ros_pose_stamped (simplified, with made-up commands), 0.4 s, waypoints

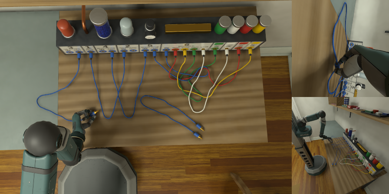R 474 -101 29, 43 -61 -66, 84 55 3, 3, tips 14 34 124, 17 59 125, 7 45 63. Base. Camera 385 -340 1276, 13 -1 -99, -3 -100 1
pose: {position: {x: 0.4742, y: -0.1008, z: 0.0290}, orientation: {x: 0.439, y: 0.800, z: -0.183, w: 0.367}}
gripper: {position: 0.0027}
thumb: {thumb_x: 0.0141, thumb_y: 0.0343, thumb_z: 0.1236}
index: {index_x: 0.0166, index_y: 0.0592, index_z: 0.1247}
middle: {middle_x: 0.0069, middle_y: 0.0448, middle_z: 0.0629}
base: {forward: 0.0000, left: 0.0000, turn_left: 0.000}

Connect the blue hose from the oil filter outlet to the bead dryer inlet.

pose: {position: {x: 0.5264, y: -0.1107, z: 0.0799}, orientation: {x: 0.254, y: 0.830, z: -0.296, w: 0.399}}
gripper: {position: 0.0000}
thumb: {thumb_x: 0.0165, thumb_y: 0.0439, thumb_z: 0.1207}
index: {index_x: 0.0175, index_y: 0.0503, index_z: 0.1213}
middle: {middle_x: 0.0068, middle_y: 0.0448, middle_z: 0.0635}
